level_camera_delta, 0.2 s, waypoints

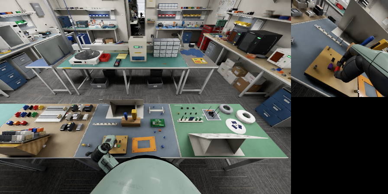R -289 866 292, 0 100 0, 1 0 100, 7, tips 19 37 148, 21 73 150, 8 54 76, -14 52 67. Base. Head 0 45. Camera 933, 0 71 71, 100 0 0

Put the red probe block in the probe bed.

R500508500502500500493t501509498i502492498m500500500r500500500 B499500500 E500500
